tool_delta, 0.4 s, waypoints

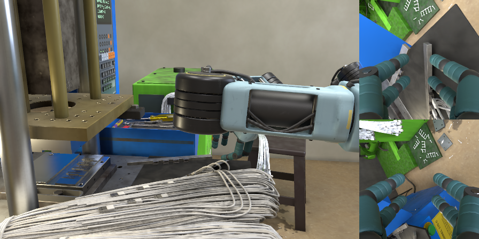R 372 305 1023, -49 74 46, 54 67 -51, 38, tips 19 -27 132, 19 27 131, -19 27 131, -19 -27 131. L 123 326 863, -38 81 44, 50 59 -63, 27, tips 18 22 131, 19 -22 131, -19 -21 131, -19 21 131. Camera 376, 0 27 96, 100 0 0

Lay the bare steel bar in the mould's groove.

R500500500500500500501t500500500i500500500m500500500r500500500 L500468504472511518499t500500500i500500500m500500500r500500500
